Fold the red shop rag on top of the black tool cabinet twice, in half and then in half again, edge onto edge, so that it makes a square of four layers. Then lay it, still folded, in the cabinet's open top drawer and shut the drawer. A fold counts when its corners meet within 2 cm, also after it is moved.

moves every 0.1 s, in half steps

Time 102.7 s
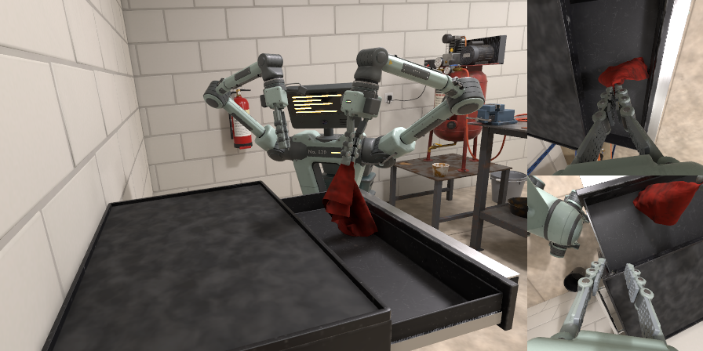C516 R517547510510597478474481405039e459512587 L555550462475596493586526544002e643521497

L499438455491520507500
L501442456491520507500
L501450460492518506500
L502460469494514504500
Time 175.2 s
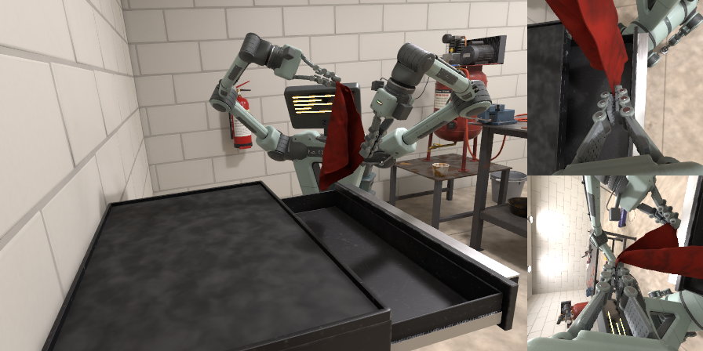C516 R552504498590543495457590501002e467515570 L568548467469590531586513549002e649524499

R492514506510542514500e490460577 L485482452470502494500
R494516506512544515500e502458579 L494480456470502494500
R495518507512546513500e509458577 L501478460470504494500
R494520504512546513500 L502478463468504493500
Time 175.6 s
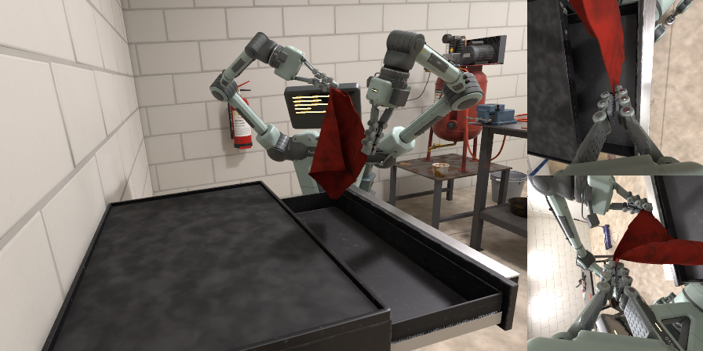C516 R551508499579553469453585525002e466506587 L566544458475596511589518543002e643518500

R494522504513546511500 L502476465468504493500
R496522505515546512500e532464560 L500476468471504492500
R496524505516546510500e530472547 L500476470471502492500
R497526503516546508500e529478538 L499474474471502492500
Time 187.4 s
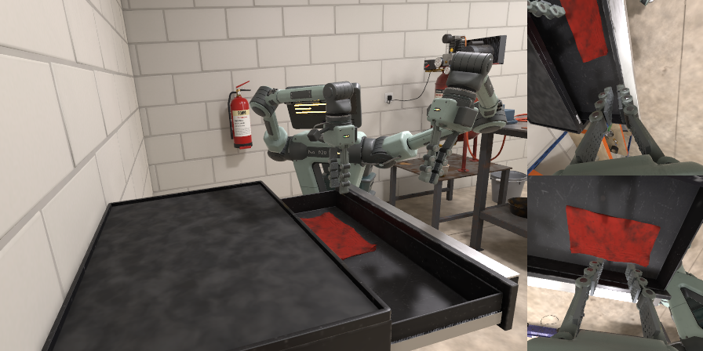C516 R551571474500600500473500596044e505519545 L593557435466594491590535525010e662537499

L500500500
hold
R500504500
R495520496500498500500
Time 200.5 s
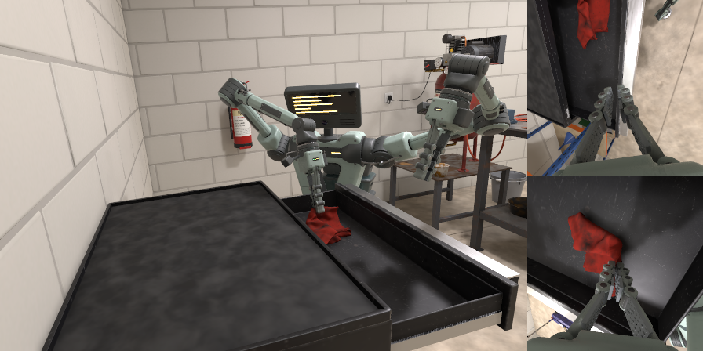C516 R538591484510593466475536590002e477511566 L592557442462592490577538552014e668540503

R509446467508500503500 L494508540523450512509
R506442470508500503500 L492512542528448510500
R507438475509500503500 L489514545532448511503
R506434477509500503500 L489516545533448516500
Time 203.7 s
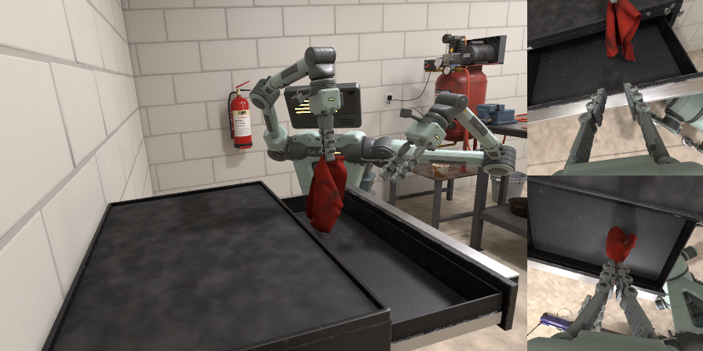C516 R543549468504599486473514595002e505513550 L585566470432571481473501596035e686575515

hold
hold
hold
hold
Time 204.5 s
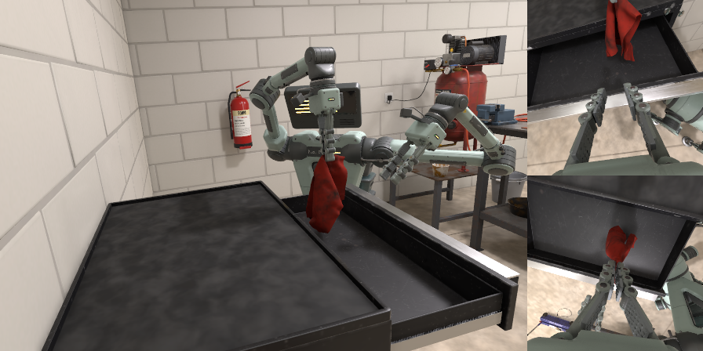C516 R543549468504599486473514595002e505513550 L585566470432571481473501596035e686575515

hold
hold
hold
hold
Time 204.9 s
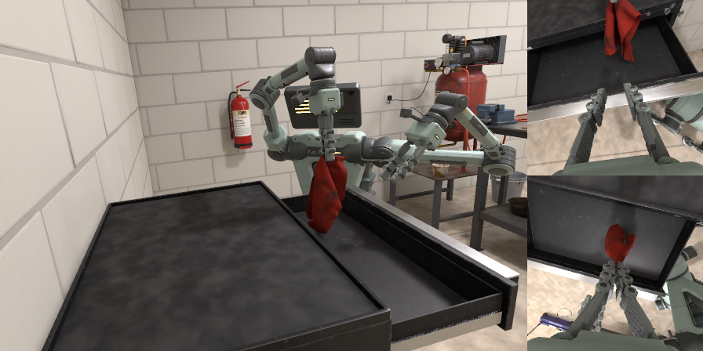C516 R543549468504599486473514595002e505513550 L585566470432571481473501596035e686575515

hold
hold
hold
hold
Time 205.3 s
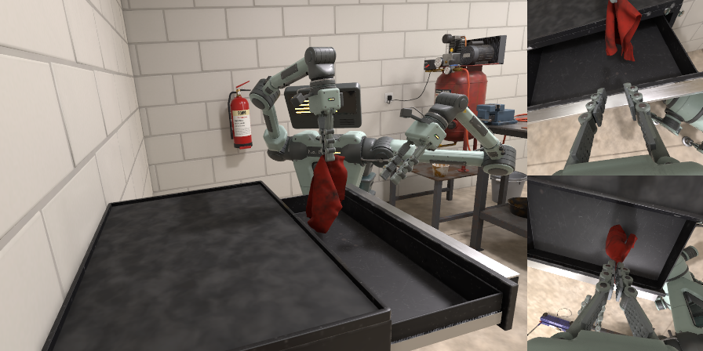C516 R543549468504599486473514595002e505513550 L585566470432571481473501596035e686575515

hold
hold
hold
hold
L479510499500500500496
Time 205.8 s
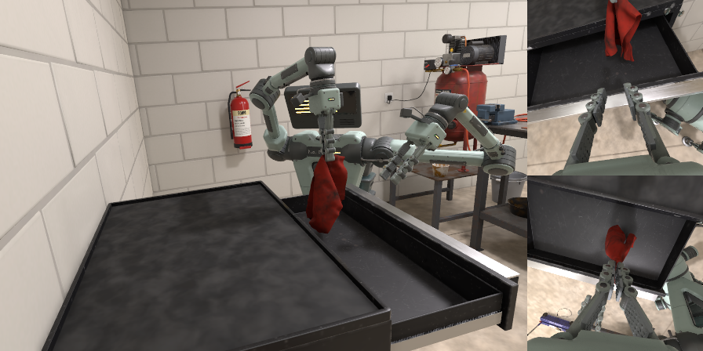C516 R543549468504599486473514595002e505513550 L585566470432571481473501596035e686575515

L458520498500500500493
L448524499
L443526499
L439526498
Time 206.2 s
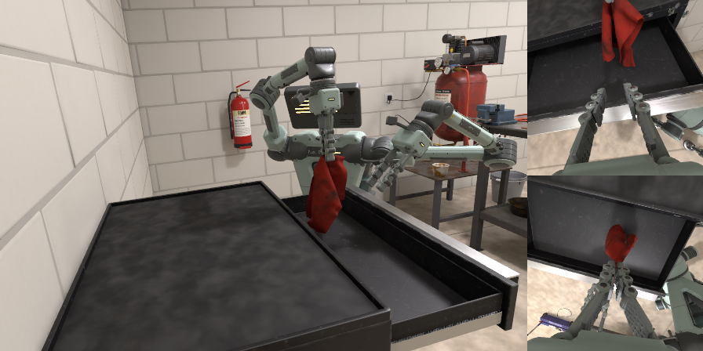C516 R543549468504599486473514595002e505513550 L574571470432571481473500596035e684567513

L439528498
L446526498499500502494
L456520499e481472483
L475510500
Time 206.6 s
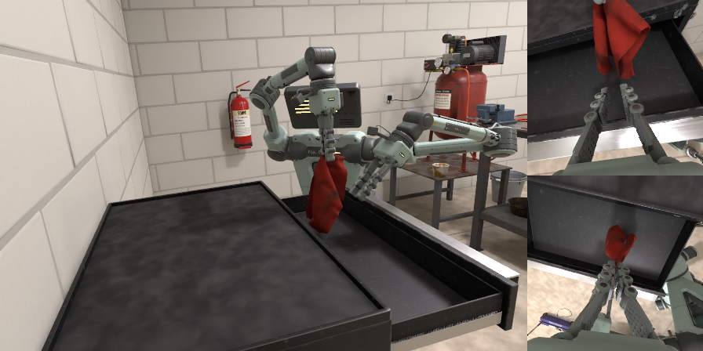C516 R543549468504599486473514595002e505513550 L562577469432571481473500596022e680558509

L492504499
hold
hold
hold
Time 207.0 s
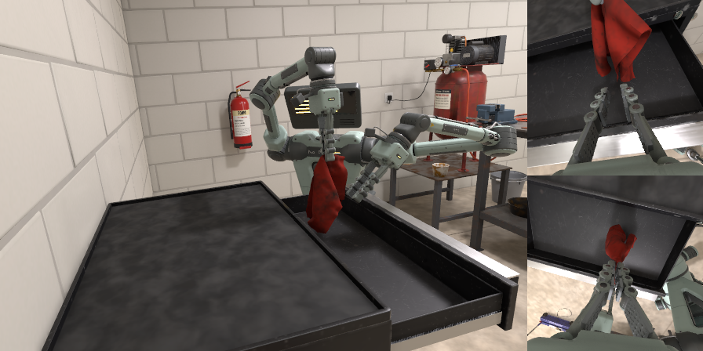C516 R543549468504599486473514595002e505513550 L561577469432571481473500596022e680558509

hold
hold
hold
hold
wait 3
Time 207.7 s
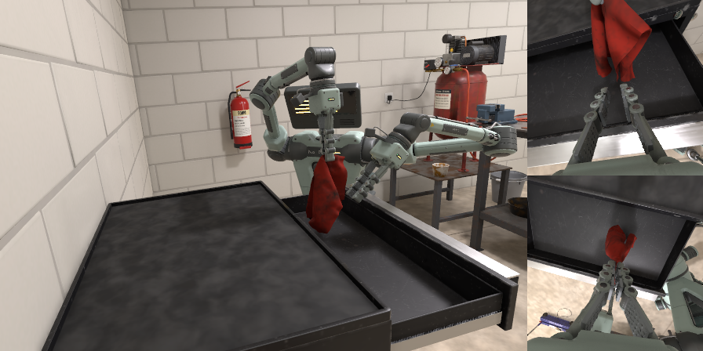C516 R543549468504599486473514595002e505513550 L561577469432571481473500596022e680558509

L488500498
L477500494
R500500500 L473502493
L475500493
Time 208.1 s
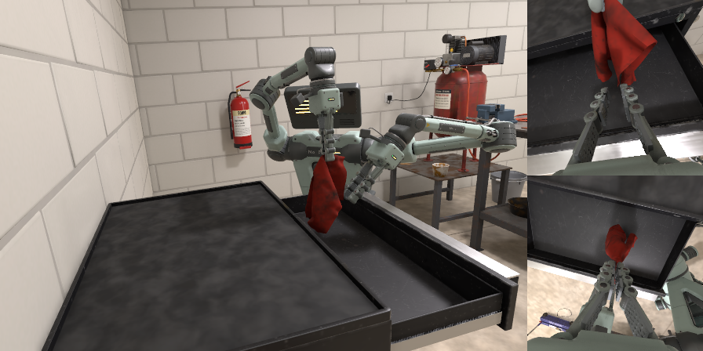C516 R543549468504599486473514595002e505513550 L557578468432571481473500596022e677554507

L477500494
L477500494
L486500497
hold
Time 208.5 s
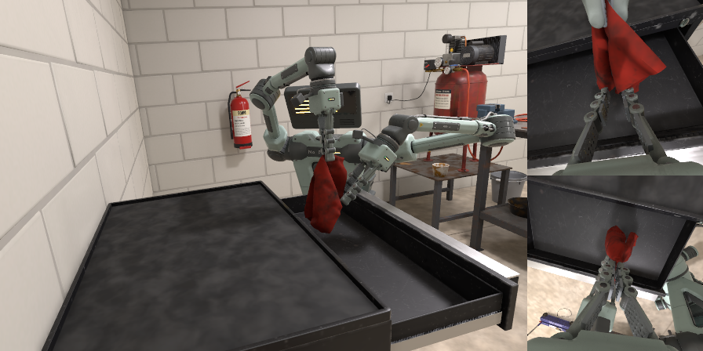C516 R543549468504599486473514595002e505513550 L553578467432571481473500596022e674549505

hold
L500500500
hold
hold
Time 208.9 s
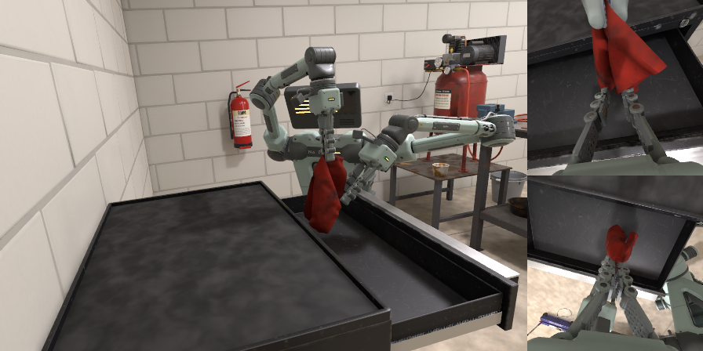C516 R543549468504599486473514595002e505513550 L553578467432571481473500596022e674549505

hold
hold
hold
hold
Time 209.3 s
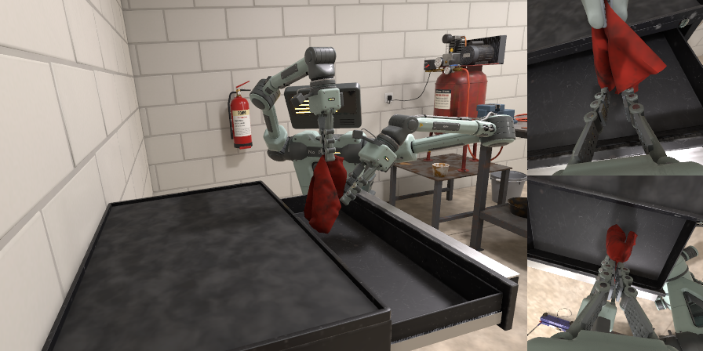C516 R543549468504599486473514595002e505513550 L553578467432571481473500596022e674549505

hold
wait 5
L499502502500500500478
hold
hold
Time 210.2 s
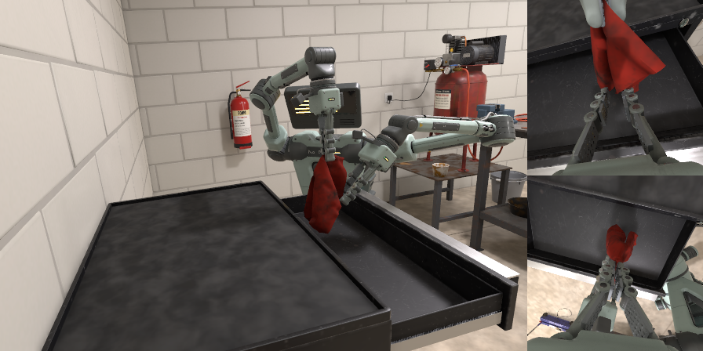C516 R543549468504599486473514595002e505513550 L553578467432571481473500596022e674549505

hold
hold
hold
hold
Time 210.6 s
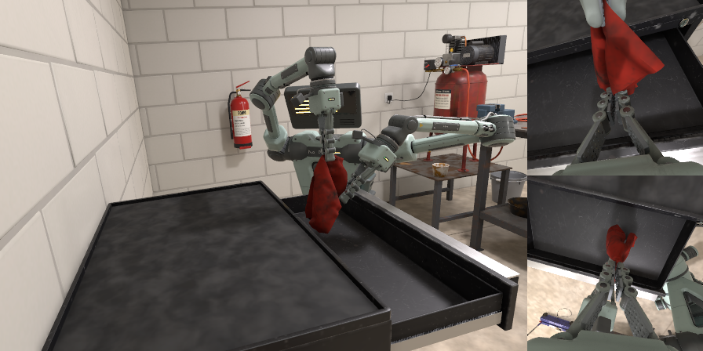C516 R543549468504599486473514595002e505513550 L553578467432571481473500596002e674549505

hold
hold
hold
hold
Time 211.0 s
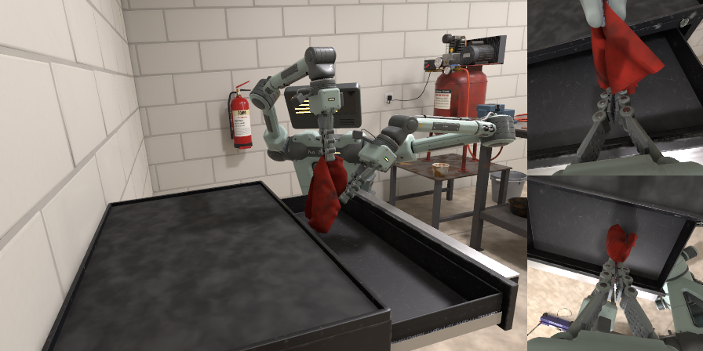C516 R543549468504599486473514595002e505513550 L553578467432571481473500596002e674549505

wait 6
R497500501 L499498497499502497500
R485500505500500494500 L497486490491514488500
R471500511500500487500 L493472483481528481500
R467502516502498482500 L495466479473538476500
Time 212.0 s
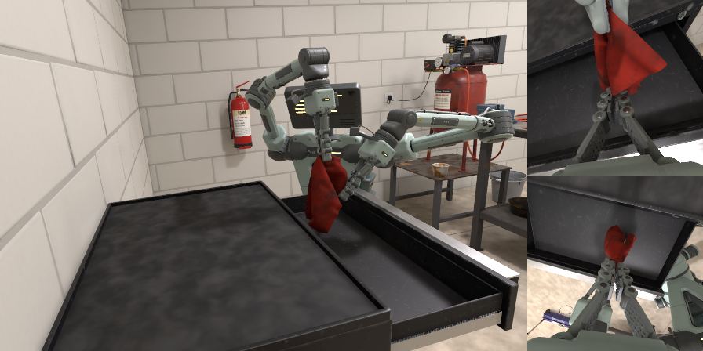C516 R540549470508599486474515595002e499513552 L552575465436575483484509598002e671544503

R475510517500498481500 L502470477467542474500
R495522515500498483500 L518482479466540477500
R516534514501500485500 L531494483465536479500
R530538512500500489500 L540502489470530483500
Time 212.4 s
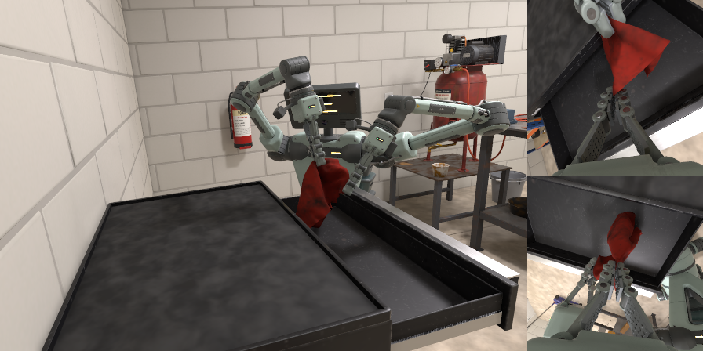C516 R538554473522597487475519595002e487515555 L555570461445581481518534592002e667539502

R532538511499500491500 L539508492474526484500
R533538509499500491500 L539510492475524487500
R531538509501498492500 L537510492474524489500
R531534509500498494500e493504502 L534510493475524491500
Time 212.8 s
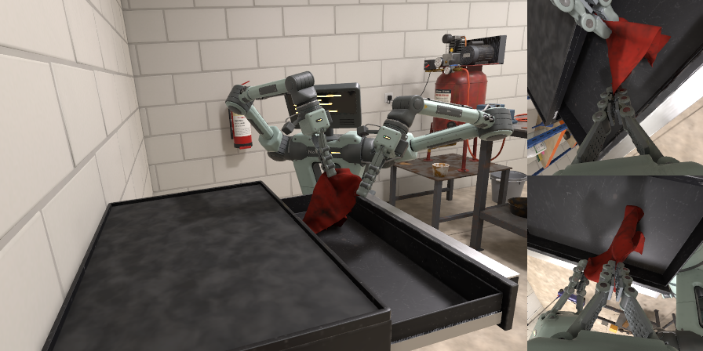C516 R545563475528595486476521595002e483517555 L564572459449582475539548578002e672545504

R527530507498500493500 L532508494479520493500
R515518505 L518504498489512496500
R504506501 L504500499496504499500
hold
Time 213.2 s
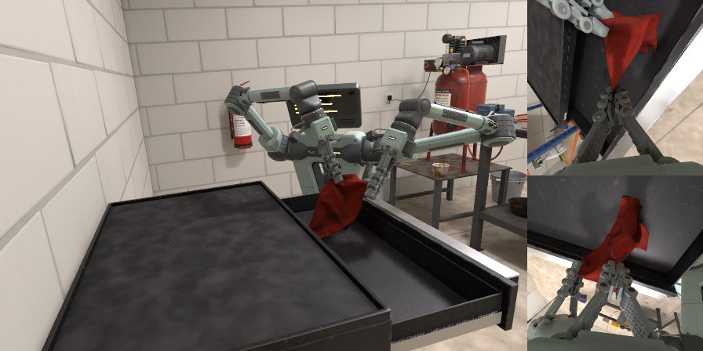C516 R549567476531594485477522595002e482517555 L568573458449581472548554569002e675549506

L500500500
hold
hold
hold
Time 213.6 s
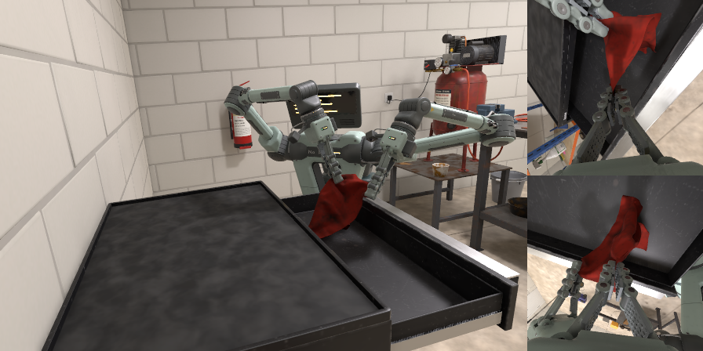C516 R549567476531594486477522595002e482517555 L568573458449581472548554569002e675549506

hold
hold
hold
hold
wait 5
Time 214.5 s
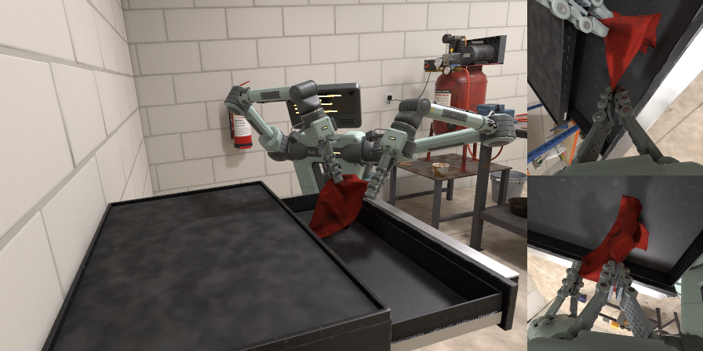C516 R549567476531594486477522595002e482517555 L568573458449581472548554569002e675549506

R505510487497500501500 L503504484494506498500
R507520473493502502500 L506508470487512493500
R510528465491502501500 L509510463486512493500
R510526465491502501500 L507510462484512492500
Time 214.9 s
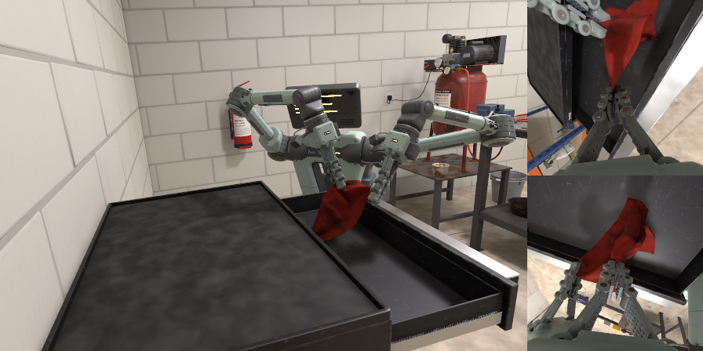C516 R551571472530594482477526594002e484518553 L570575453450581470555557561002e675549505

R511524463489502500500 L508510460486512493500e496508492
R509526461489502500500 L508508460487512493500
R509526463491502501500 L508508460489510496500
R507524462491502501500 L508506460489506496500
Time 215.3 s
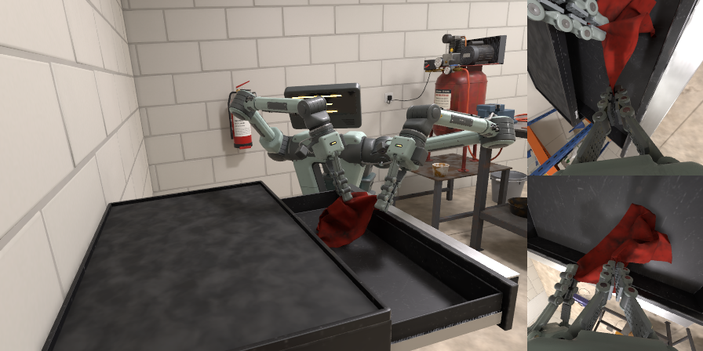C516 R553576463529592475478532592002e487521549 L571577444451580466562560550002e674550504

R509522461489502500500 L508506460491504497500
R508522460489502502500 L506506460492506497500
R507524462489502502500 L506506460495506496500
R508522460489502500500 L506506460495504496500
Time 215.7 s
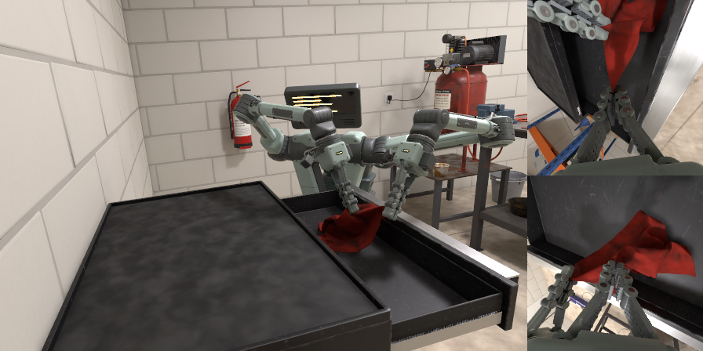C516 R555582455527591467479539590002e490524545 L573578435451580464566560544002e672549502

R508522460491502501500 L506504460492504497500
R507522462490502503500 L508506460492504497500
R508520465489500502500 L507506462494504498500
R507518468491500501500 L503504467494504498500
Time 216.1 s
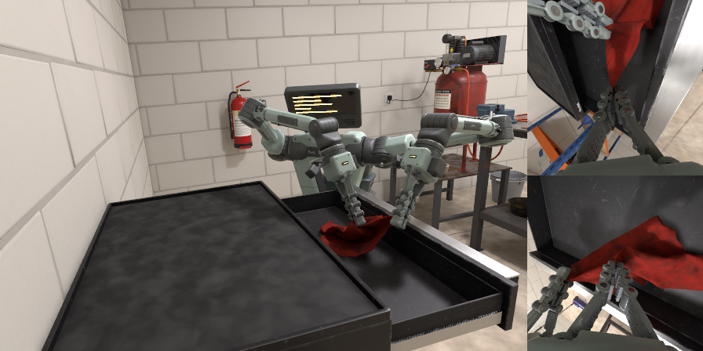C516 R556586446526588461479545587002e494528541 L574579426452579462569561539002e670548500

R503512480496502501500 L503502480
hold
hold
hold
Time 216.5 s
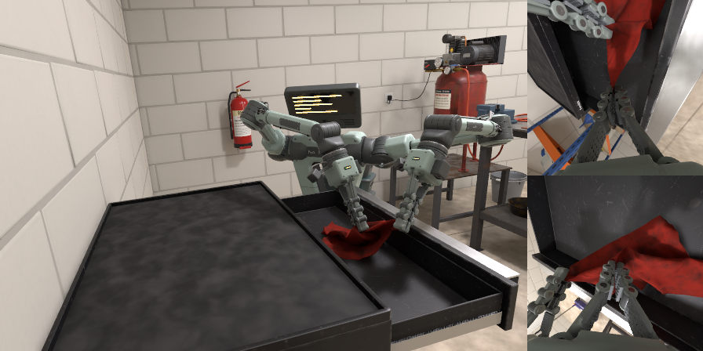C516 R557588443525588459480547586002e496529540 L575580423452579461570561538002e669548500

R500500500
R501502498
R496510492497500501500 L496506492499500497500
R491520484496500501500 L493514483
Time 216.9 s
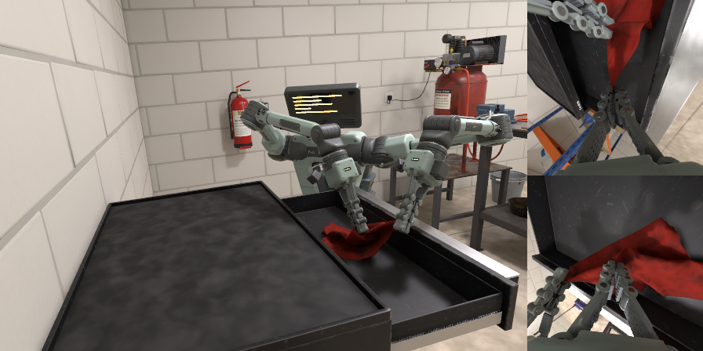C516 R556589442525587458479547586002e496529540 L574581422453579461570561538002e668547499

R488524479494500500500 L492516480499500496500
R488524479493502502500 L495516479498500495500
R488524481495502502500 L492516480
R490524481495500502500 L493514483499500497500
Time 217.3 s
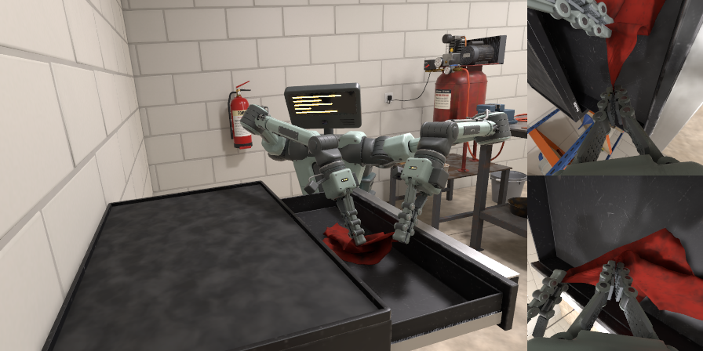C516 R554595437524586454480551584002e496532538 L572584418455580460572559537002e665545497

L498508489
R499504497
hold
L500500500
hold
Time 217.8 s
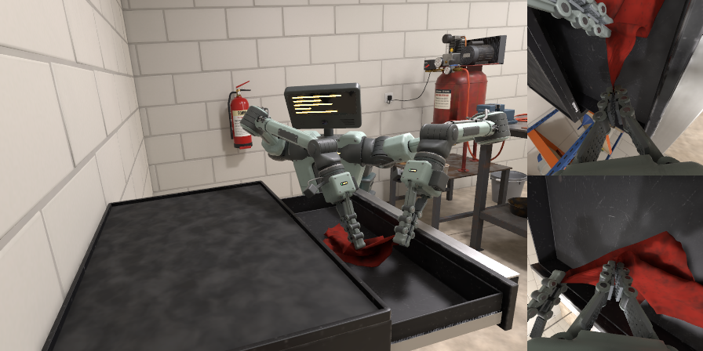C516 R553596436524585453479552583002e496533538 L572585417455580460572559537002e664545496

hold
R501500503500500500513
hold
R500500500
